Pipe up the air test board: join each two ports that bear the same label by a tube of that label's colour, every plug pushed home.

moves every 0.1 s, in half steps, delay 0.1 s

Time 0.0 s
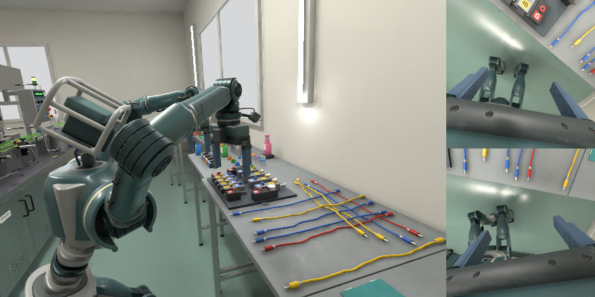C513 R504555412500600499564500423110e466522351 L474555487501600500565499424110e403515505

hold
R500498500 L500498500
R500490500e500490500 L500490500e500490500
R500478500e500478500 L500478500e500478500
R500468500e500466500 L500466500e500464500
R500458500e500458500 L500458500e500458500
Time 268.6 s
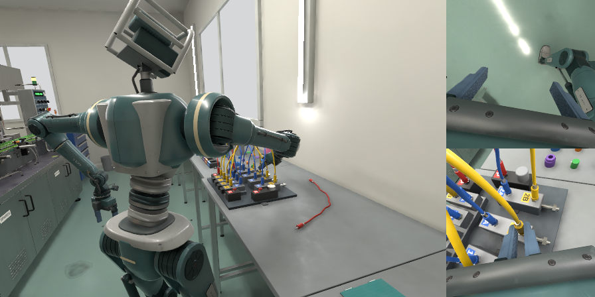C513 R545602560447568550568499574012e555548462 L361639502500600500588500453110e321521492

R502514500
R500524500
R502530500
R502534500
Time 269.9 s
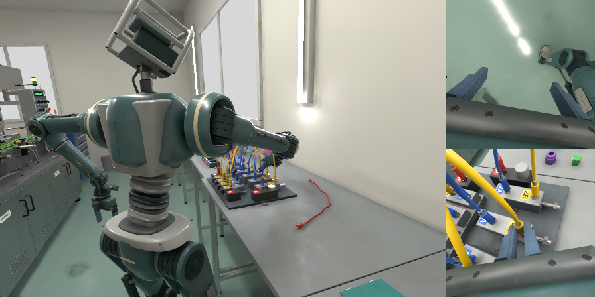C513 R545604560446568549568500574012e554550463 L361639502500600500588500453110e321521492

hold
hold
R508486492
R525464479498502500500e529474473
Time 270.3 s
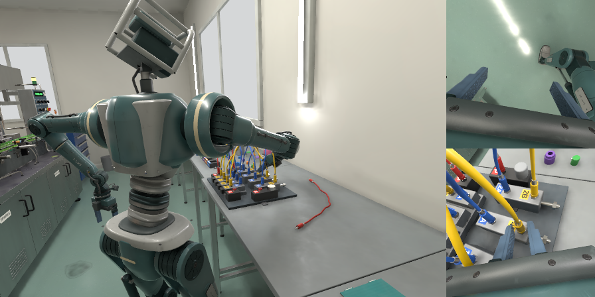C513 R546604560447569550568499573023e554550462 L361639502500600500588500453110e321521492

R551450468492510494500
R580454465485524485500
R591470468477534481503
R587494470471542479500
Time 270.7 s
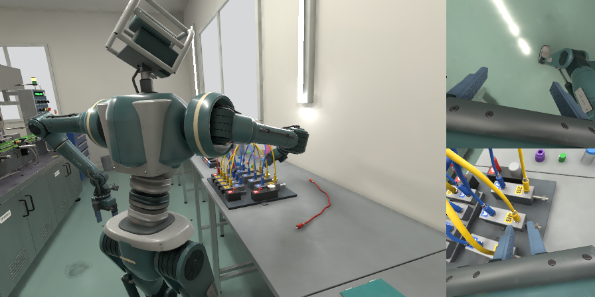C513 R556596555455574550574499567023e562543455 L361639502500600500588500453110e321521492

R575512467467544481500
R568520461465546483500e508464496
R558524448463548484500e508466496
R547526434462548488500e510470490
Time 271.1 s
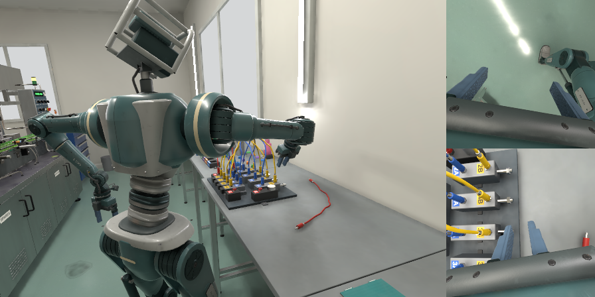C513 R572597548481589542591500542026e565535452 L361639502500600500588500453110e321521492

R535526419462548492503
R528524409462548494500
R518524399462548498500
R511522390462548502500
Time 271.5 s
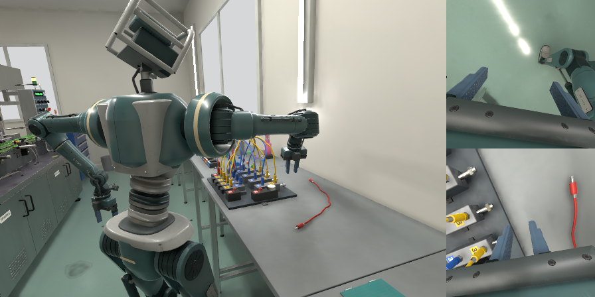C513 R581602532499598520600500508029e568530449 L361639502500600500588500453110e321521492

R505518386462548504500
R499514384460546508500
R495510382459546512500e511494466
R491506380461544516500e512492458
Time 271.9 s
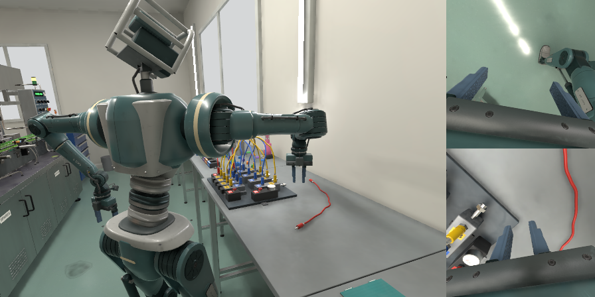C513 R582606508499600493597499474029e571529441 L361639502500600500588500453110e321521492

R487500379461544518500
R485496383463542522500
R481492385463542526500
R479490385465542531500
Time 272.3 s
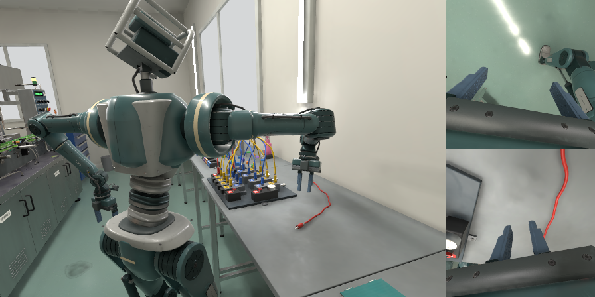C513 R580606483481593470584499445029e573528432 L361639502500600500588500453110e321521492

R477490389467540533500
R475492389469540535500e504506448
R474502405475534531500
R477516429483524521500
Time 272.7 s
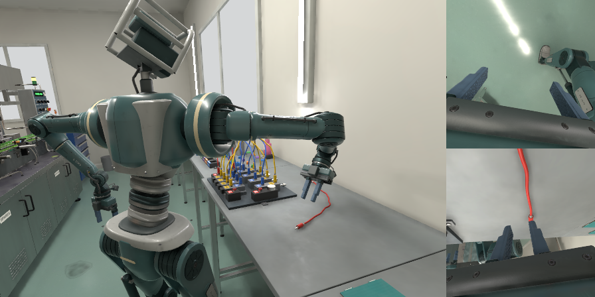C513 R575604460450577459564500423029e574530420 L361639502500600500588500453110e321521492

R482522457489512514500
hold
R498502498
R500500500500500500500
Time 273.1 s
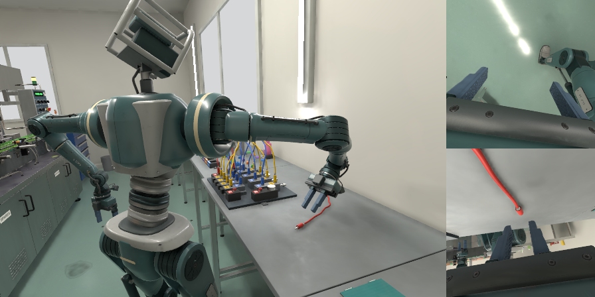C513 R571607449438567459555500416029e574532415 L361639502500600500588500453110e321521492

R500500500
R494510498500498500500
R484524491500494500500
R473540483500492500500
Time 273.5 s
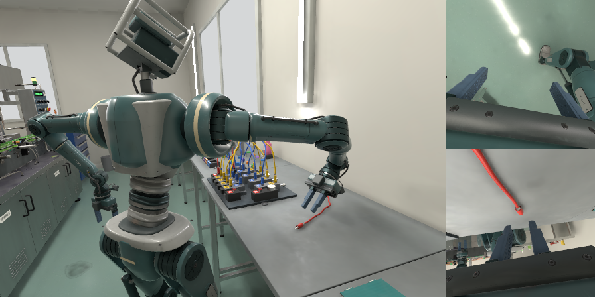C513 R571608449438567459555500416029e574532415 L361639502500600500588500453110e321521492

R463554476500490500500
R463552476500492500500
R473540481
R485524487
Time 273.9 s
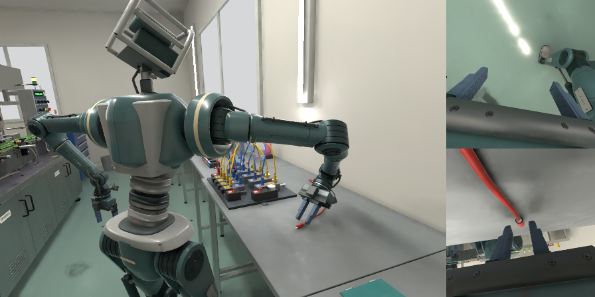C513 R564617445440566455560500420029e573535415 L361639502500600500588500453110e321521492

R494512494
hold
hold
R496506496500500500471
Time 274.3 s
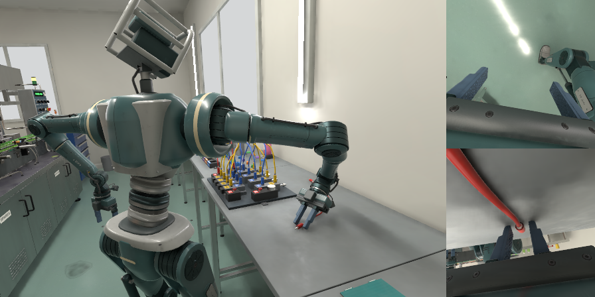C513 R563620444441566455560500420030e573536414 L361639502500600500588500453110e321521492

hold
hold
hold
hold
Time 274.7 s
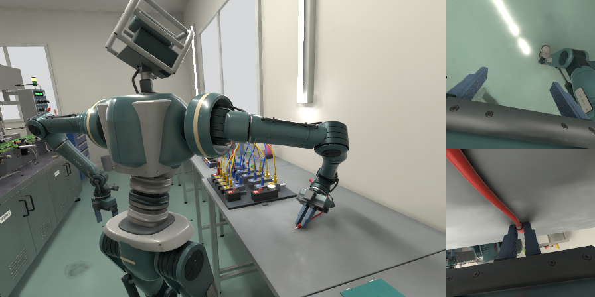C513 R563619444441567455560499420013e573536414 L361639502500600500588500453110e321521492

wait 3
R496484500502500498500
R494462502506500492500
R494440506513496483500
R488436507519494475500
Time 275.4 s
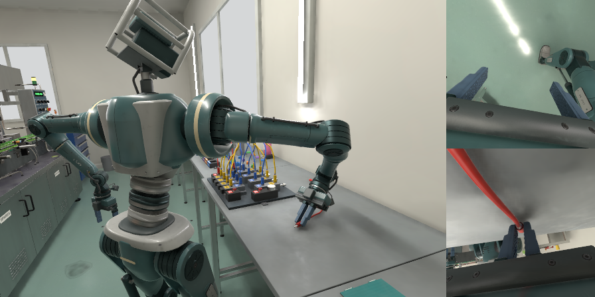C513 R562616444442569456560500420013e573534410 L361639502500600500588500453110e321521492

R478444511521494475500
R472458509517496479500
R480478505510496488500
R492492504504498496500
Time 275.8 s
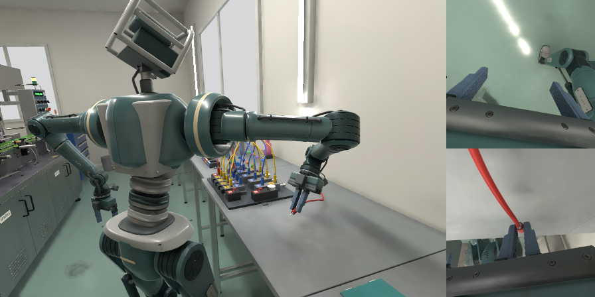C513 R558605445457583464564499423013e572527398 L361639502500600500588500453110e321521492

hold
hold
hold
B499501497
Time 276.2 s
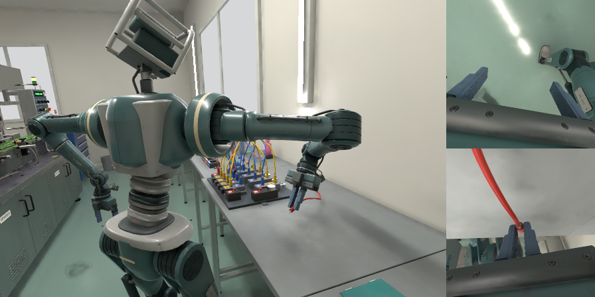C513 R557604446459584465564500423013e572527397 L361639502500600500588500453110e321521492

B494502485
B486504467
B478506450
B474507440
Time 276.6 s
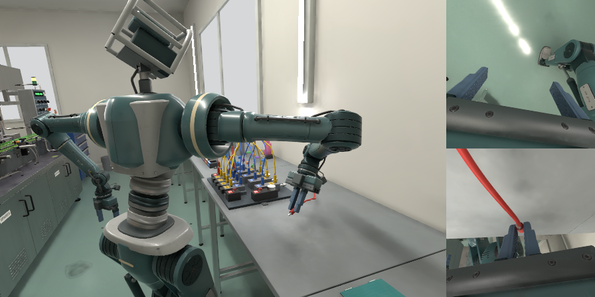C513 R556604440457584467561500421013e568527389 L362639503500600500586500449110e322521495

B473508437
B476507443
B481505456
B489503474
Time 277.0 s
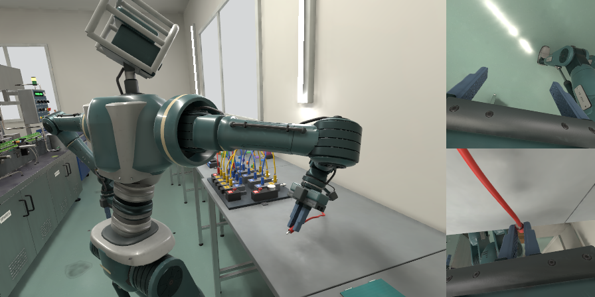C513 R547604411452584475546500411013e550527360 L367639508500600500576500435110e326521507

hold
hold
hold
hold
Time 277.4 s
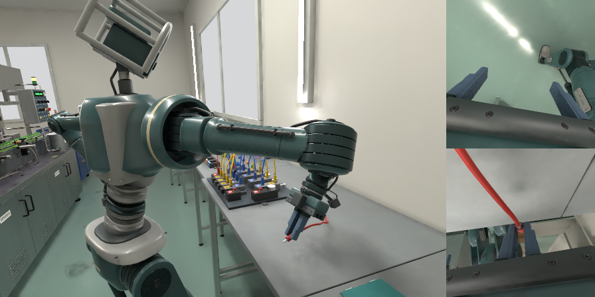C513 R543604405451584477542500409013e545527353 L369639509500600500573500432110e328521510

hold
hold
R491496532504490490500
R481492567511478480500
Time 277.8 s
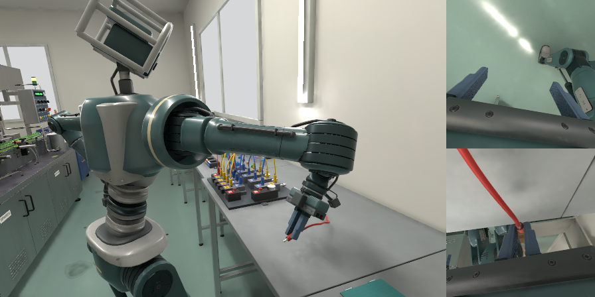C513 R544604405451584477542500409013e545527353 L369639509500600500573500432110e328521510

R472488601517468471500
R467486619523464467500
R463482627527460465500
R461480628531458465500e528500585
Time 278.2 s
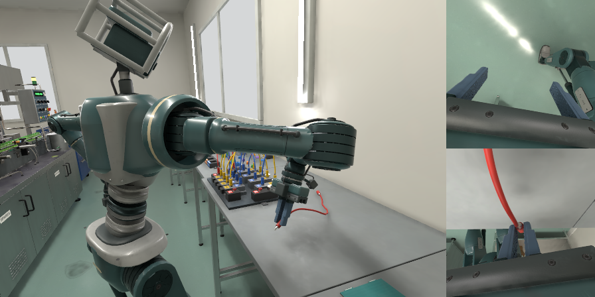C513 R538602423472594479560500420013e550527363 L369639509500600500573500432110e328521510

R461480628533458467500e524496591
R459478626537458470500e518494587
R459476624539458474500
R457476622541458476500
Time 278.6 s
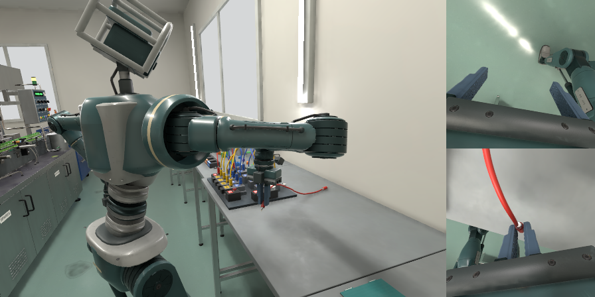C513 R530597450500600498581499441013e555527381 L369639509500600500573500432110e328521510

R455474618543456480500
R453474614545456482500
R453476610547458486500e498512544
R451480610548458490500e494518542
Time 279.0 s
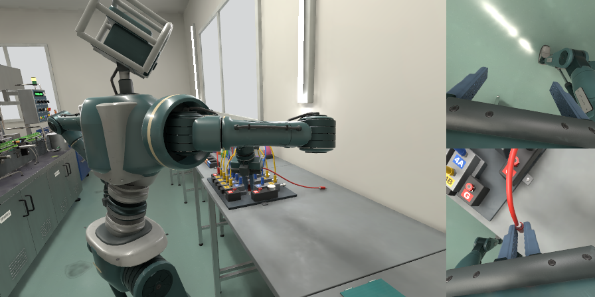C513 R521592475510595530595499469013e556528396 L369639509500600500573500432110e328521510

R453492612548458494500e492528538
R455510610544462496500e488540542
R469532583530474499500
R484546549516486501500
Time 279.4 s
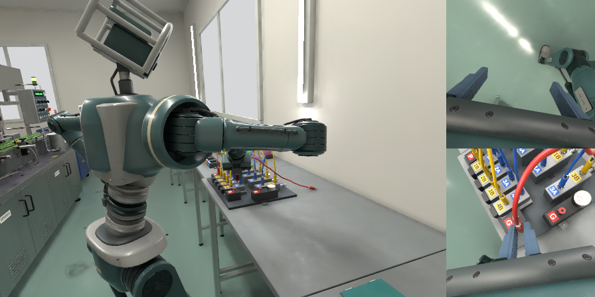C513 R510590498502579561600499498013e554534405 L369639509500600500573500432110e327521510

R497536520506496500500
hold
R504504498
hold
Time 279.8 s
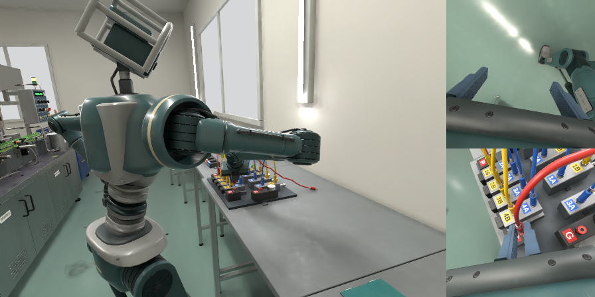C513 R508596505498575567600499504013e553539408 L369639509500600500573500432110e328521510

hold
R502510498
R504518498
R502518500
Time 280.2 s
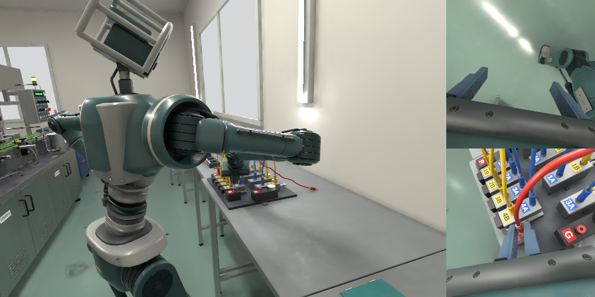C513 R508597504498575566600499504013e553540408 L369639509500600500573500432110e328521510

R502512500
R500506502
R502506504
R502512502
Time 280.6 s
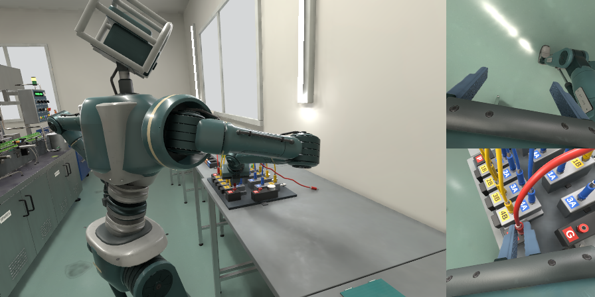C513 R509600504498575567600499504013e552541408 L369639509500600500573500432110e328521510

R502516500
R500518500
hold
hold
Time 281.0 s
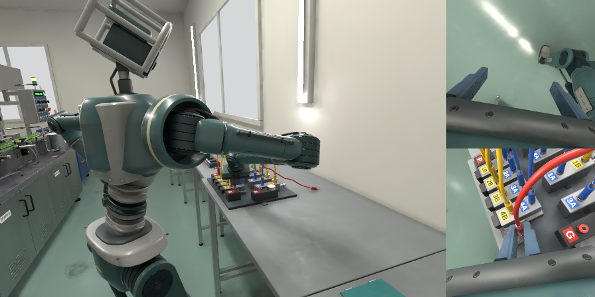C513 R509600504498574568600499504013e552542408 L369639509500600500573500432110e328521510

R502506498
R502498498
R500496496
R498496496
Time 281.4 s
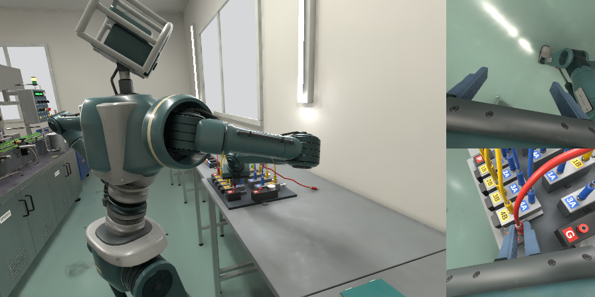C513 R509599504498575566600500504013e552541408 L369639509500600500573500432110e328521510

R498502496
R500506500
R500506502
R500506504
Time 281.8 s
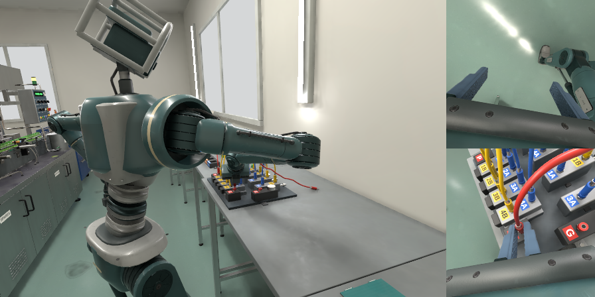C513 R508600504498575566600499504013e552541407 L369639509500600500573500432110e328521510

R500512502
R500516500
R500518500
hold
hold
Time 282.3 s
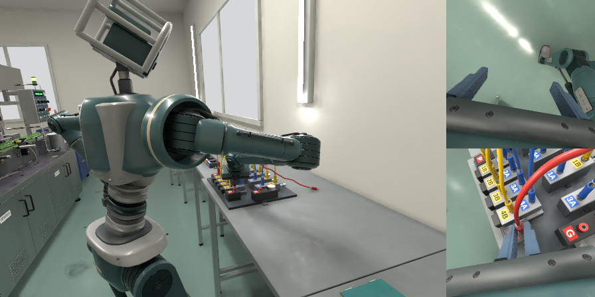C513 R508600504498574567600499504013e552542407 L369639509500600500573500432110e328521510

R500510500
R500502500
R500492500e504482506
R500482500e504482504
R498480500e502488502
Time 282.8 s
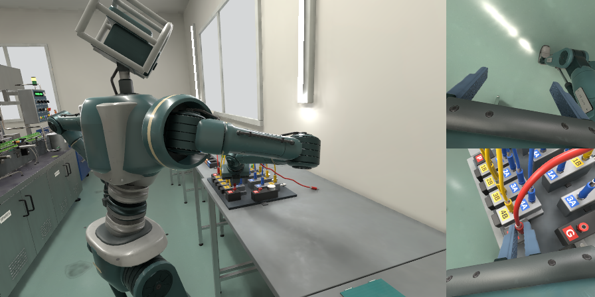C513 R508599504498575566600499504013e552541408 L369639509500600500573500432110e328521510

hold
hold
hold
R502506504
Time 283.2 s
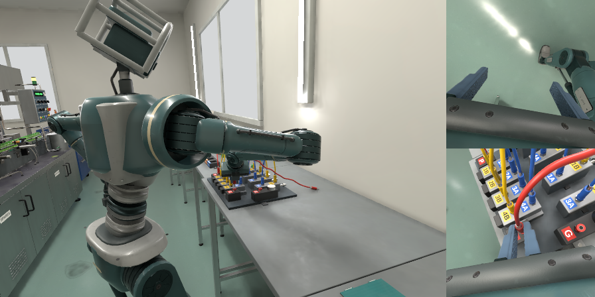C513 R508597504498575566600499504013e553539408 L369639509500600500573500432110e328521510

R502510508
R500510506
R500508502
hold
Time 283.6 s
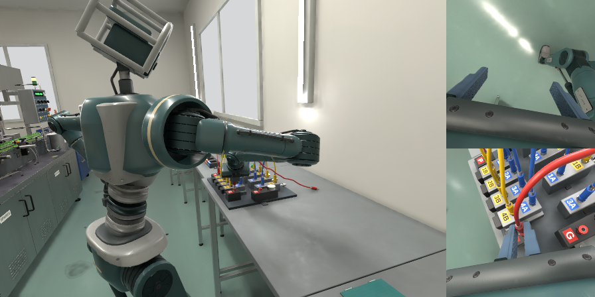C513 R508598505498575566600499504013e552540409 L369639509500600500573500432110e328521510

hold
hold
R498500498
hold
R498504498
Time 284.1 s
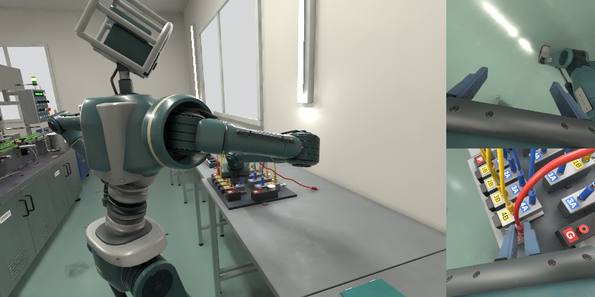C513 R508599505498575566600499504013e552541409 L369639509500600500573500432110e328521510

R500506500
R500506502
R500504504
R500508502
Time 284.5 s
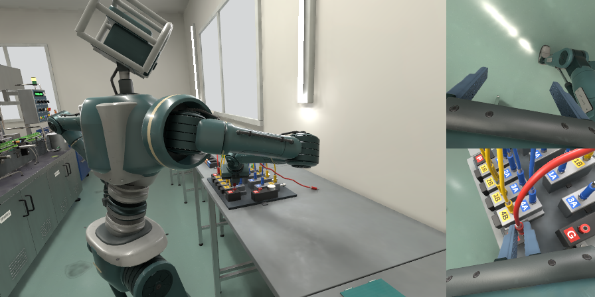C513 R508600505498575566600499504013e552541409 L369639509500600500573500432110e328521510

R500512498
R500512498
hold
hold
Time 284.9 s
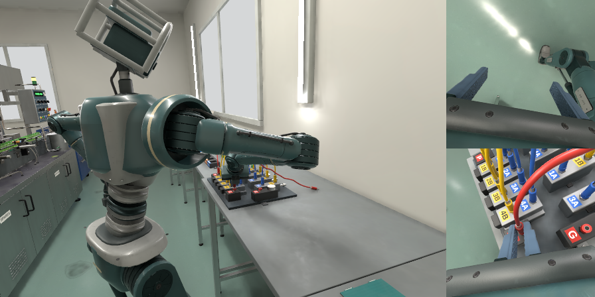C513 R508601505498574567600499504013e552542408 L369639509500600500573500432110e328521510

R500514500
R500524500
R500530500
R500536500
R500536500
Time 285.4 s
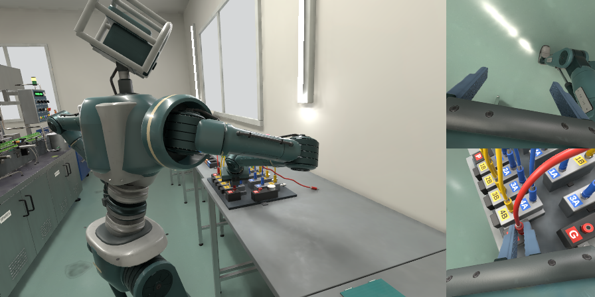C513 R508602505498574568600499504013e551544408 L369639509500600500573500432110e328521510

R500526500
R500514500
R500502500
R500500500
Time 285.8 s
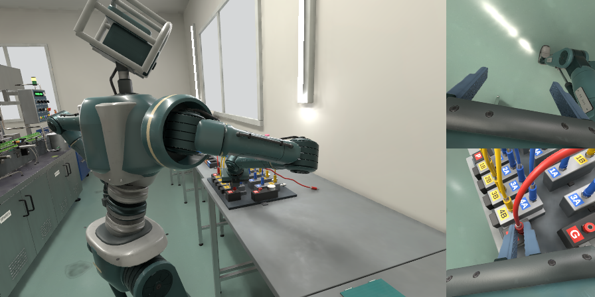C513 R508603505498573568600499504013e551545408 L369639509500600500573500432110e328521510

hold
hold
hold
R500500500500500500511
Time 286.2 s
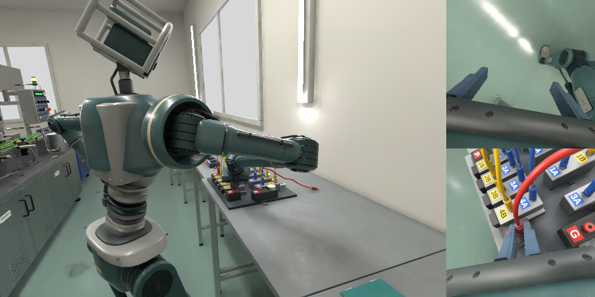C513 R508603505498575567600499504013e551544408 L369639509500600500573500432110e328521510

hold
hold
hold
R500496496
R503474480498498500500e511474484
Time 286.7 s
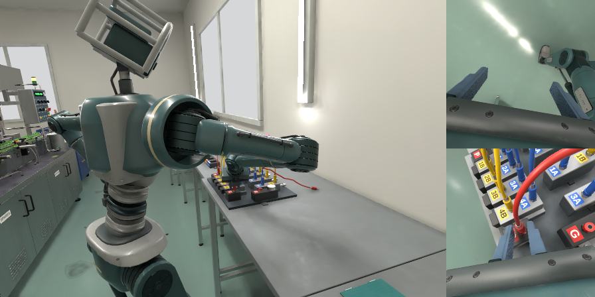C513 R508603505498574567600499504024e551544408 L369639509500600500573500432110e328521510

R512454460494494500500e517452469
R532452449486478497500e522422455
R554462444476464497503
R570474453470456495500
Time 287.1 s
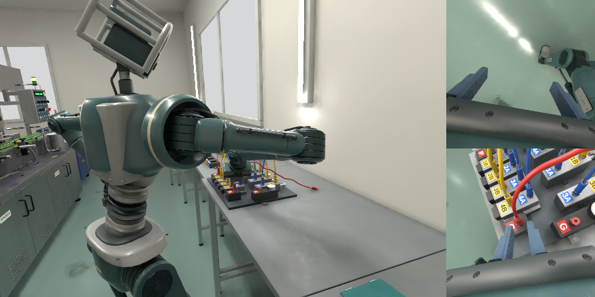C513 R511596498494578563599499511024e554535402 L369639509500600500573500432110e328521510

R578488459468454491500
R584500463468452489500
R588504464467452487500
R594504462467452483500
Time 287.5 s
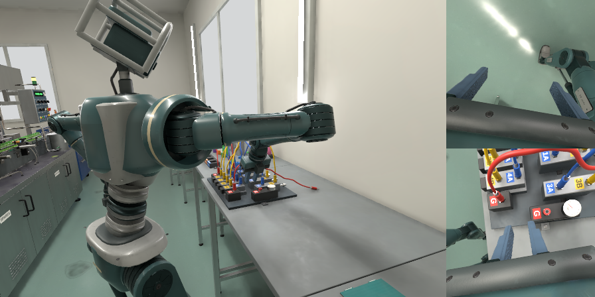C513 R527593489483590540591499541027e556521397 L369639509500600500573500432110e328521510

R598502462467454477503
R604502460467458473500
R610502459467460469500e495478530
R616502457469460465500e495476526
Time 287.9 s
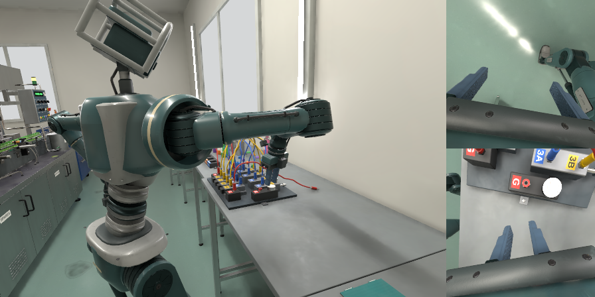C513 R547593481488599513573500568030e556519401 L369639509500600500573500432110e328521510

R620500457472462463500
R624498459474464459500
R626496459474466457500
R616494465480470459500e498488506
